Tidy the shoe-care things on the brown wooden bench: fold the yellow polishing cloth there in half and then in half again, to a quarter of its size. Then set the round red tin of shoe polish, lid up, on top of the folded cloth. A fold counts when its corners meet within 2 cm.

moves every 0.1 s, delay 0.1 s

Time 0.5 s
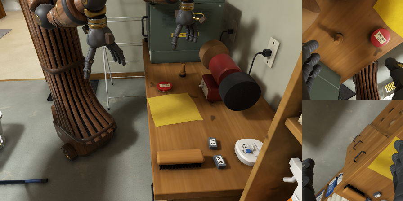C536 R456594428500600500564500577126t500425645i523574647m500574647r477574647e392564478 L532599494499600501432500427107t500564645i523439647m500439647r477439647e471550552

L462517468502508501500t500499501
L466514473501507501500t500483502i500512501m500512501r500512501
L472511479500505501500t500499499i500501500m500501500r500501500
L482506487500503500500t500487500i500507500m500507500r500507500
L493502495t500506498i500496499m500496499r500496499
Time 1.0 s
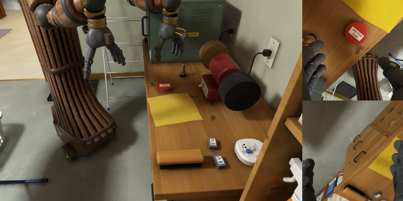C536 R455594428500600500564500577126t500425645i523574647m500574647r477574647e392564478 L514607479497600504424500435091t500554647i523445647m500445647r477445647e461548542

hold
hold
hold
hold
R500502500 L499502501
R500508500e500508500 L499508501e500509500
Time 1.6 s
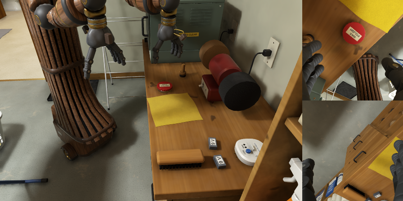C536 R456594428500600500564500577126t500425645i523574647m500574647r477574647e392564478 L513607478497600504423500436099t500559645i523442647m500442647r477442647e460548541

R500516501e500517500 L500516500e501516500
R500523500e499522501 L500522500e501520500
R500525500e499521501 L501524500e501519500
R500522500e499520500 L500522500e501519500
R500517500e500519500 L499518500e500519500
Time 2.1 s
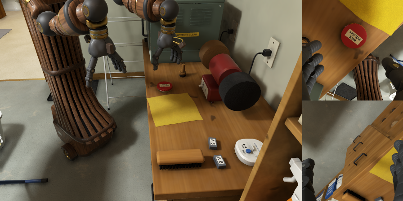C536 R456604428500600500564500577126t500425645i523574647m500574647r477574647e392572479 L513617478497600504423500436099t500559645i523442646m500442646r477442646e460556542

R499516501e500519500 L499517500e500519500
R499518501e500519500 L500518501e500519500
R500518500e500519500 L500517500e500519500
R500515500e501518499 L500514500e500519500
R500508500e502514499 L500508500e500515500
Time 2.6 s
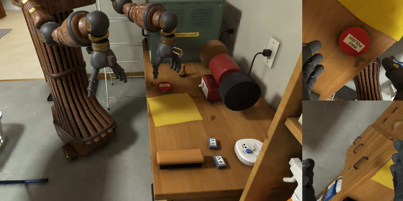C536 R456614428500600500564500577126t500425645i523574647m500574647r477574647e392583479 L513627478497600504423500436099t500559645i523442646m500442646r477442646e460567542

hold
hold
hold
hold
L500502500
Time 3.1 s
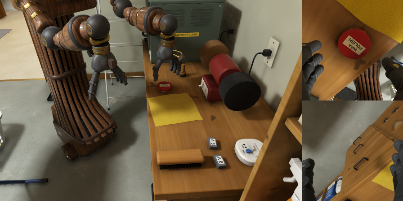C536 R456616428500600500564500577126t500425645i523574647m500574647r477574647e392586478 L513629478497600504423500436099t500559645i523442646m500442646r477442646e460571541

L499509499
L499516499
L500520498
L500520498500500501500
L500519499
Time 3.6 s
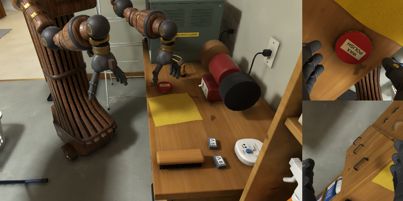C536 R456616428500600500564500577126t500425645i523574647m500574647r477574647e392586478 L513636477497600504423500436099t500559645i523442646m500442646r477442646e461570541

L500518500
L500514500
L499509500
L499505500
hold
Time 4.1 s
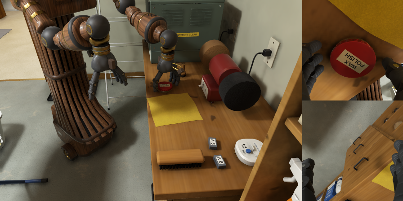C536 R456616428500600500564500577126t500425645i523574647m500574647r477574647e392586478 L513645477496600504423499436099t500559645i523442646m500442646r477442646e464566540

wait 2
Lt500493500i500505500m500505500r500505500
hold
Lt500495500i500505500m500505500r500505500
Li500505500m500505500r500505500
Li500505500m500505500r500505500
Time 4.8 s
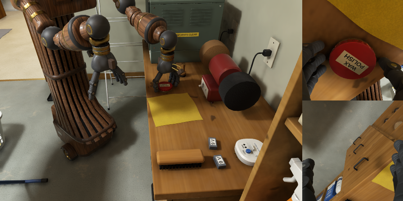C536 R456616428500600500564500577126t500425645i523574647m500574647r477574647e392586478 L513645477496600504423499436089t500554645i523447646m500447646r477447646e464566540

Lt500499500i500505500m500505500r500505500
Lt500497500i500505500m500505500r500505500
Lt500496500i500505500m500505500r500505500
Lt500496500i500505500m500505500r500505500
Lt500496500i500505500m500505500r500505500
Lt500496500i500505500m500505500r500505500
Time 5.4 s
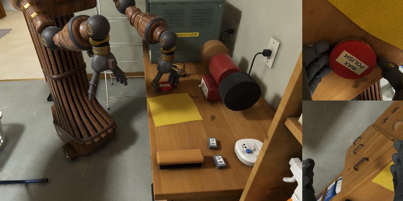C536 R456616428500600500564500577126t500425645i523574647m500574647r477574647e392586478 L513645477496600504423499436078t500551645i523455646m500455646r477455646e464566540

Lt500496500i500505500m500505500r500505500
Lt500496500i500505500m500505500r500505500
Lt500501500i500505500m500500501r500505500
Lt500501500i500505500r500505500
Li500505500r500505500
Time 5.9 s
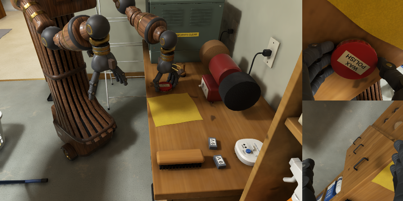C536 R456616428500600500564500577126t500425645i523574647m500574647r477574647e392586478 L513645477496600504423499436072t500548645i523462646m500458647r477462646e464566540

Li500505500m500500499r500505500
Li500505500r500501500
Lt500495500i500501500m500501499
Lt500490500i500501500m500503500r500502500
Lt500486499i500503499m500505500r500505499
Li500505499r500506499
Lt500488499i500507499m500506500r500508499
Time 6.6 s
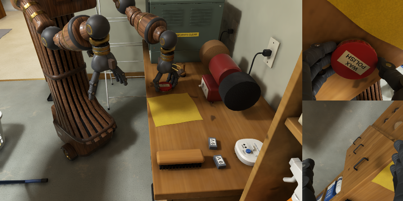C536 R456616428500600500564500577126t500425645i523574647m500574647r477574647e392586478 L513645477496600504423499436070t500546645i523465647m500459646r477465647e464566540

Li500508499m500507500
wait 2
L500494500
L500488501
L498484507
L495483515
L494483518
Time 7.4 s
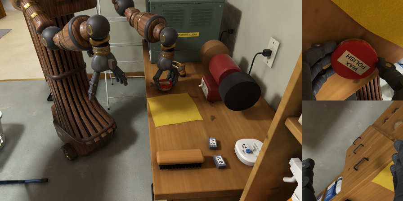C536 R456616428500600500564500577126t500425645i523574647m500574647r477574647e392586478 L513641478496600504423499436069t500546645i523466647m500459647r477466647e461570542

L492486524
L489491533
L488497540
L487501544
L487506544
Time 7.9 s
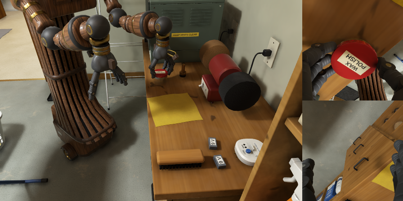C536 R456616428500600500564500577126t500425645i523574647m500574647r477574647e392586478 L507635494496600504423499436069t500546645i523466647m500459647r477466647e450587552

L489511538
L492512527
L496507513
hold
hold
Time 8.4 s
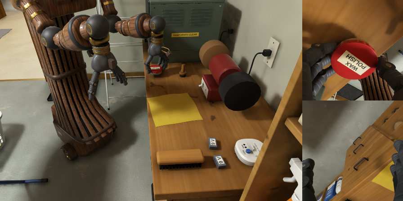C536 R456616428500600500564500577126t500425645i523574647m500574647r477574647e392586478 L502639511496600504423499436069t500546645i523466647m500459647r477466647e441598565

hold
hold
L500502500
L500505500
L499508501
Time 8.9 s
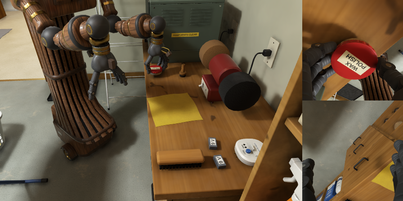C536 R456616428500600500564500577126t500425645i523574647m500574647r477574647e392586478 L502640511496600504423499436069t500546645i523466647m500459647r477466647e442598565

L499510501
L500509500
L500506500
hold
hold
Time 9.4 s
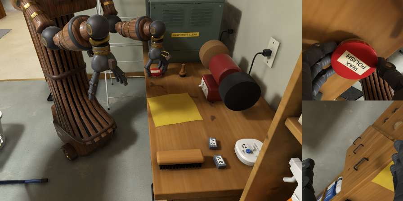C536 R456616428500600500564500577126t500425645i523574647m500574647r477574647e392586478 L502645511496600504423499436069t500546645i523466647m500459647r477466647e441598565

L500500500
hold
Lt500491499i500505499m500505499r500505499
Lt500497500i500502500m500502500r500502500
Lt500501500i500499500m500499500r500499500
Lt500502500i500498500m500497500r500498500
Lt500503500i500496500m500496500r500496500
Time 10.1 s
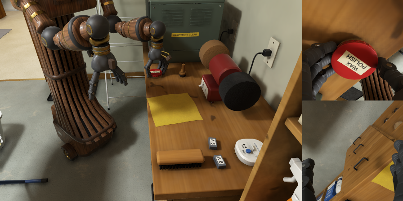C536 R456616428500600500564500577126t500425645i523574647m500574647r477574647e392586478 L502645511496600504423500436072t500548645i523465647m500459647r477465647e441598566

Lt500504500i500495500m500495500r500495500
Lt500511500i500482500m500489500r500483500
Lt500513500i500480500m500486500r500480500
Lt500508500m500489500
Lt500503500
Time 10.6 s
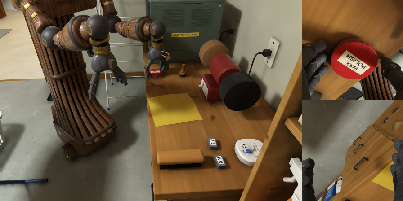C536 R456616428500600500564500577126t500425645i523574647m500574647r477574647e392586478 L502645511496600504423499436095t500559645i523447647m500445647r477447647e441598566

hold
hold
Li500499500
hold
hold
L500499500
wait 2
L499497500
L499491500
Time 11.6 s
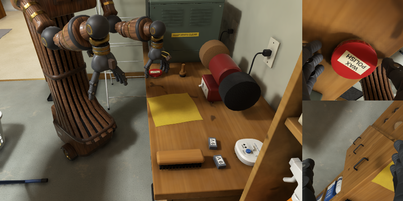C536 R456616428500600500564500577126t500425645i523574647m500574647r477574647e392586478 L502645511496600504423500436100t500560645i523442647m500442647r477442647e441598565

L500483500
L500473501498500499500
L500469501497500498500
L499480501
L500493500
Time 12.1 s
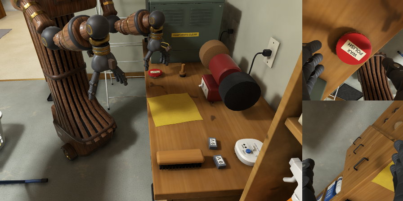C536 R456616428500600500564500577126t500425645i523574647m500574647r477574647e392586478 L502633511498600501423499436100t500560645i523442647m500442647r477442647e441598565

hold
hold
Lr500499500
Lt500503500i500492499m500497500r500492499
Lt500508501i500482497m500492501r500482497
Lt500513500i500470491m500487500r500470491
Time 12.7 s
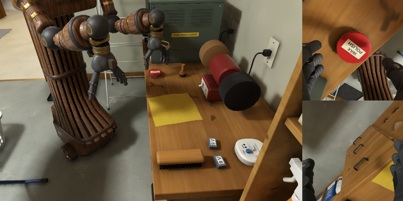C536 R456616428500600500564500577126t500425645i523574647m500574647r477574647e392586478 L502632511498600501423499436101t500560645i523441647m500442647r477440647e441598564

Lt500511501i500465485m500488500r500465485
Lt500509499i500473485m500492499r500473485
Li500485490r500485490
hold
hold
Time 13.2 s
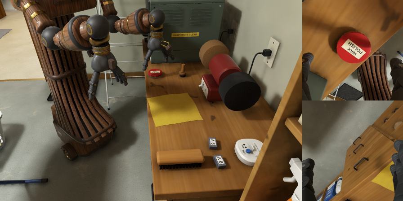C536 R456616428500600500564500577126t500425645i523574647m500574647r477574647e392586478 L502632511498600501423499436126t500574645i523400631m500426647r477400631e441598564

hold
Ri500505498r500505498
Ri500514493r500514493
Ri500523487r500523487
hold
Ri500513491r500513491
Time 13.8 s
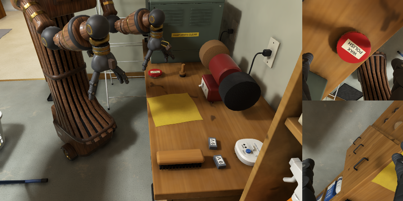C536 R456616428500600500564500577126t500425645i523586641m500574647r477586641e392586478 L502632511498600502423499436126t500576644i523398629m500426647r477397629e441598564

Ri500509493r500509493
hold
hold
R507496502500496498500t500504500m500496500 L504491489497503499500t500495500m500504500
R516492504499491496500t500512500m500488500 L510481477495506498500t500487500m500512500
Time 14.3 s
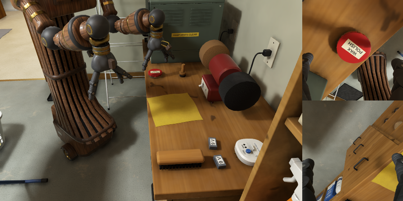C536 R456616428500600500564500577126t500424645i523603629m500574647r477603629e392586478 L502632511498600501423499436126t500576644i523398629m500426647r477397629e441598564

R522489505499487496500 L514475465495508498500m500512500
R525488505499484496500t500510499m500490499 L516473456495510498500t500489500m500511500
R526489504498481496500t500508499m500490499 L516475450497513499500t500492500m500511500
R524491503498479497500t500507500m500489500 L514479450499514501500t500493500m500511500
R520492502498479499500t500506500m500488500 L509485458501513502500t500494500m500510500
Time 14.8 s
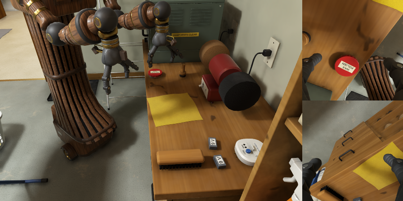C536 R468611430508600499542498591102t500438645i523603629m500558647r477603629e399582480 L510620490500600494413497450101t500561645i523398629m500442647r477397629e451586551

R515495502498480501500t500507500m500487500 L505491467503512503500t500494500m500504500
R513496502498480502500t500507500m500488500 L502493471504511503500t500493500m500503500
R514494505499477503500t500508500m500488500 L501491474504510502500t500497501i500501501m500511500r500501501
R517492508499473504500t500509500m500488500 L500489478504509502500t500503500i500499500m500501500r500500499
R520488514499470504500t500509500m500488500 L501484479501506500500t500497500r500500499
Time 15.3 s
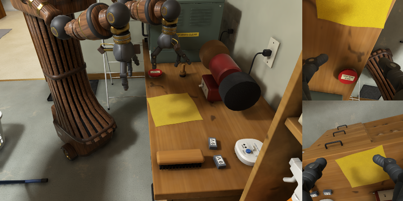C536 R477608432506600499501501600075t500447645i523603629m500540647r477603629e406574479 L513614471494600501404494471082t500553645i523398629m500453647r477398629e463563537

R525481522500467504500t500510500m500488500 L503475477496503497500m500502500r500499499
R525478525500470503500t500509500m500495500 L505471477493500494500t500495499m500498499
R522478524500476501500t500509500m500495500 L507471479492498494500m500498500
R514485517501485500500t500511500m500497500 L506479485493498496500m500497500
R506493507501494500500t500512500 L503490493
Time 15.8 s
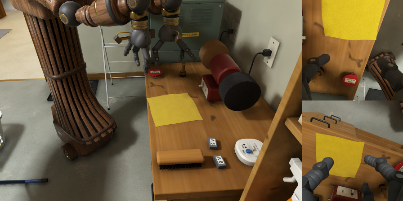C536 R489598443500600500448500585049t500460645i523603629m500527647r477603629e416562483 L516601459500600495403499476079t500550645i523398630m500454647r477397628e466547531

R501499501t500512499 L500499498499500499500
R500499500500500500500t500510497i500499501m500484495r500499501
Rt500503500i500500499m500499500r500500499
R499501500t500510498i500499501m500487496r500499501 L500500501
R499506500t500501501i500501499m500508502r500501499e500507500 L500505501e500506500
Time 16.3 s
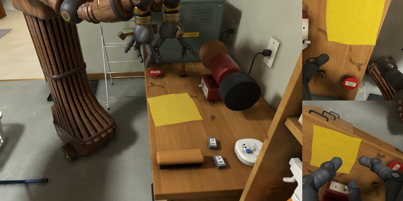C536 R491597445499600501443499582025t500474644i523602630m500516644r477602630e418560484 L517599457502600492403500475079t500550645i523398630m500452647r477397629e465547531

R500513500i500503497m500507502r500503497e500515500 L499513501e500514500
R500520500i500502498r500502498e500520500 L500520500e500519500
R500524499i500502498r500502498e499522501 L500524499e500520500
R500524500e499521500 L500523500e500520500
R500520501i500503497r500503497e500520500 L499520501e500519500
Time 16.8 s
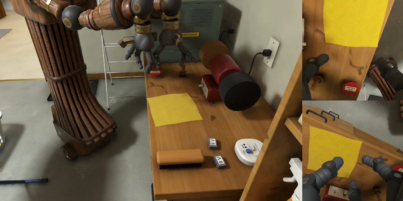C536 R491605445500600501443499582031t500475645i523601631m500523647r477601631e417568484 L517608457502600492403500475079t500550645i523398630m500452647r477397629e465555531

R499518501e500520500 L499518501e500519500
R499517500e500519500 L500517501e500519500
R500518500e500519500 L500518500e500518500
R500518500e500519500 L500519500e500518500
R500518500e500519500 L500518500e500518500
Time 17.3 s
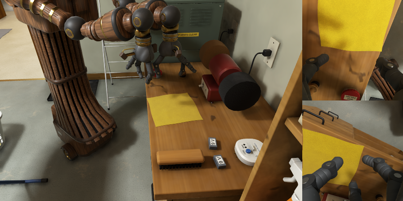C536 R491616445500600501443499582031t500475645i523601631m500524647r477601631e417579484 L517619457502600492403500475079t500550645i523398630m500452647r477397629e465566531

R500519500e500520500 L499518500e500519500
R499519500e500520500 L499518500e500520500
R499518500e500520500 L500518500e500519500
R500514500e501518500 L500515500e500519500
R500508501e501513500 L500508501e500514500
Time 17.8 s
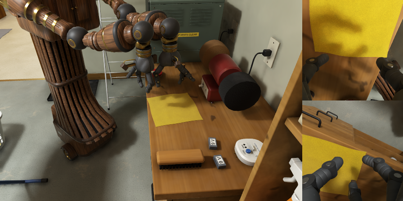C536 R491627445499600501443499582031t500475645i523601631m500524647r477601631e417589484 L517629457502600492403500475079t500550645i523398630m500452647r477397629e465577531

hold
hold
hold
hold
L500501500
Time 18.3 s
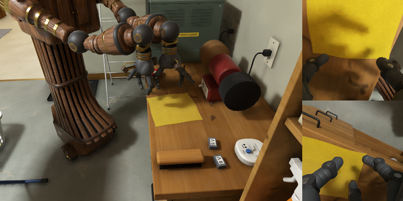C536 R490629445500600501443499582031t500475645i523601631m500524647r477601631e417593484 L517631457502600492403500475079t500550645i523398630m500452647r477397629e465580531

L500506500
L500516499500501500500
L499525499
L500527499500501500500
L500524500
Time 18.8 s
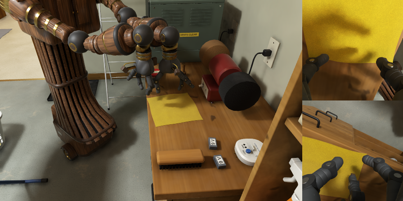C536 R491629445499600501443499582031t500475645i523601631m500524647r477601631e417593484 L517638457502600492403500476079t500550645i523398630m500452647r477397629e466580531

L500516500
L500510500
L500506500
L500504500
hold
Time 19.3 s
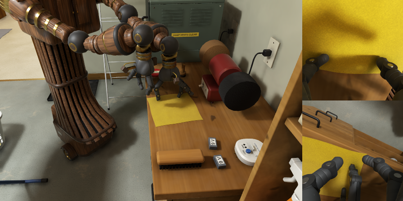C536 R490629445500600501443499582031t500475645i523601631m500524647r477601631e417593484 L517646457502600492403500477079t500550645i523398630m500453646r477397629e467577531

hold
L496503507504497501500m500499500
L492503514507494502500
L490503516506493502500
L489503517504492502500
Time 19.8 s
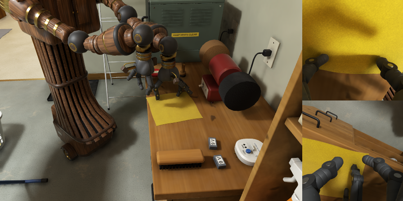C536 R491629445499600501443499582031t500475645i523601631m500524647r477601631e417593484 L516646459502600497404501472080t500549645i523398630m500452646r477397629e466579531

L489503517502492502500
L490503517501492501500t500501501m500500501
L489503517501492501500
L489503518501492501500
L490503517503492502500
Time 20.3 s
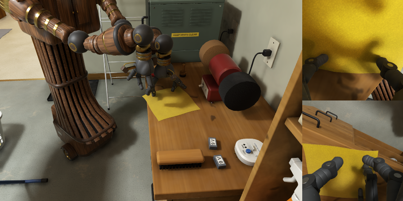C536 R490629445499600501443499582031t500475645i523601631m500524647r477601631e417593484 L510646467501600500409501458080t500549645i523398630m500452646r477397629e458597535

L491503517506491503500
L491504516507491504500t500501500
L491504515506492505500
L494504511505495503500
L497503505
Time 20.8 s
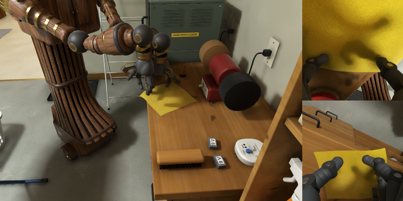C536 R490629445500600501443499582031t500475645i523601631m500524647r477601631e417593484 L506646475496600507417501444080t500550645i523398630m500452647r477397629e455602537

L498499502t500500499
L499493502
L499493501
L499496500
R500499500
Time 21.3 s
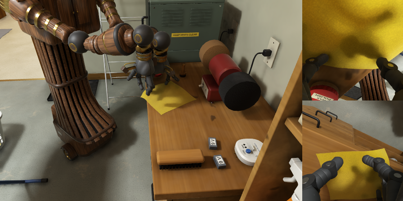C536 R491629445499600501443499582031t500475645i523601631m500524647r477601631e417593484 L505644477495599509418501443080t500550645i523398630m500452647r477397629e455602537

L500499500
hold
hold
hold
R501501501 L504498500500493500500t500497501i500499499m500502500
R502502502 L509497499500485499500t500488501m500511500
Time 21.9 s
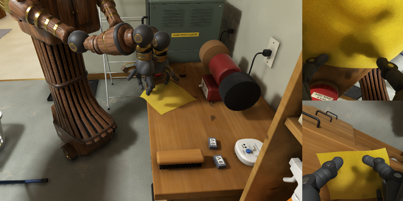C536 R491629445499600501443499582031t500475645i523601631m500524647r477601631e417592484 L505644477495599509418501443080t500550644i523398630m500452647r477397629e455602537

R504502503 L511496498499483498500
R504502503 L511496498500483498500t500491500m500511500
R503502503 L510496498500483498500t500493500m500512500
R503502502 L510496498500483498500t500489500m500512500
R503502502 L510497499500483498500t500488500m500511500
